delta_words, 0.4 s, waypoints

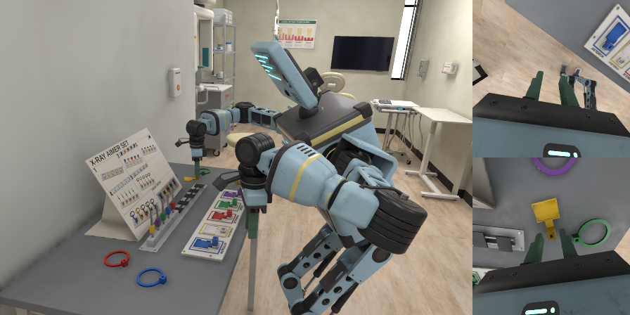R -168 565 1385, 0 100 0, -14 0 99, 32. L 48 431 688, 0 100 0, -12 0 99, 32. Base. Camera 605, 1 33 94, 100 -3 0

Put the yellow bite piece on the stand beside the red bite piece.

R down 14 L right 0 B500500500
